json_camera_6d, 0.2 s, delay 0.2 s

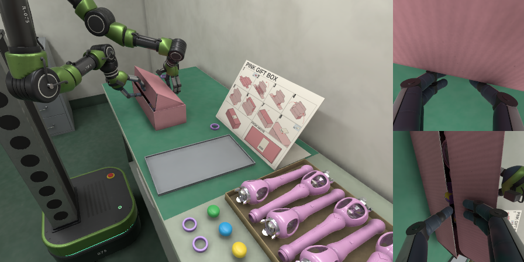R -267 -192 1124, 69 30 65, 56 -80 -22, 18, tips 0 -19 145, 12 16 147, -12 16 146. L -125 -214 1230, 0 81 58, -57 -48 67, 39, tips 0 29 146, 12 -28 147, -12 -28 147. Base. Camera 628, 0 -81 -58
{"right": {"position": [-0.267, -0.192, 1.124], "rotation": [-0.456, -0.516, 0.725, 0.556, -0.801, -0.221], "gripper": 0.018, "thumb": [0.000, -0.019, 0.145], "index": [0.012, 0.016, 0.147], "middle": [-0.012, 0.016, 0.146]}, "left": {"position": [-0.125, -0.214, 1.230], "rotation": [-0.819, 0.334, -0.467, -0.574, -0.477, 0.665], "gripper": 0.039, "thumb": [0.000, 0.029, 0.146], "index": [0.012, -0.028, 0.147], "middle": [-0.012, -0.028, 0.147]}, "base": [0.000, 0.000, 0.000]}

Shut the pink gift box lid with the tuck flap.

{"right": {"position": [-0.277, -0.171, 1.132], "rotation": [-0.457, -0.516, 0.724, 0.623, -0.767, -0.154], "gripper": 0.021, "thumb": [0.000, -0.019, 0.145], "index": [0.012, 0.018, 0.147], "middle": [-0.012, 0.019, 0.147]}, "left": {"position": [-0.126, -0.214, 1.230], "rotation": [-0.818, 0.334, -0.468, -0.575, -0.478, 0.664], "gripper": 0.039, "thumb": [0.000, 0.029, 0.145], "index": [0.012, -0.028, 0.147], "middle": [-0.012, -0.028, 0.146]}, "base": [0.000, 0.000, 0.000]}
